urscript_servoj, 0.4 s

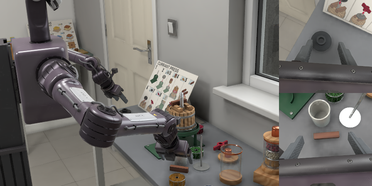R joints 42 78 -65 114 -36 -3 -114, 473 -233 65, 41 46 -79, 75 -66 0, 98. L joints 102 92 -127 120 -38 -42 -51, 461 440 87, 56 30 -77, 47 -88 0, 56. Torso joints 690. Base. Camera -62 -1411 769, 30 90 -32, 94 -34 -5
servoj([0.7297, 1.3626, -1.1419, 1.9934, -0.6320, -0.0596, -1.9959]) # right
rq_move(28) # right
servoj([1.7882, 1.6024, -2.2207, 2.0953, -0.6713, -0.7339, -0.8821]) # left
rq_move(126) # left
set_torso([0.690])
set_base([0.000, 0.000, 0.0000])

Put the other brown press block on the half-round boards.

servoj([0.7315, 1.3636, -1.1405, 1.9938, -0.6354, -0.0592, -1.9925]) # right
servoj([1.7269, 1.5793, -2.2595, 2.0292, -0.5180, -0.7332, -0.9322]) # left
